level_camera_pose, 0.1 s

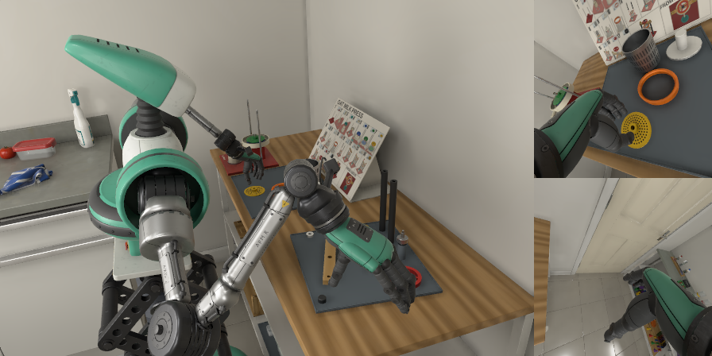R 126 490 558, -1 100 0, 92 0 -40, 96, tips 15 -12 123, 21 106 124, 4 106 125, -13 107 122, -28 104 102. L -112 752 1517, 0 100 1, -70 1 -72, 35, tips 15 -21 125, 21 -72 125, 4 -72 125, -12 -72 122, -28 -74 109. Base. Camera 816, -4 44 90, 100 8 0
R531623389499600500592500460096t500500500i500500500m500500500r500500500l500500500 L472688629500600501430501428035t500500500i500500500m500500500r500500500l500500500 B500500500

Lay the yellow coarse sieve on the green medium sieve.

R532623389 L472690630500600501430501428036l500501500
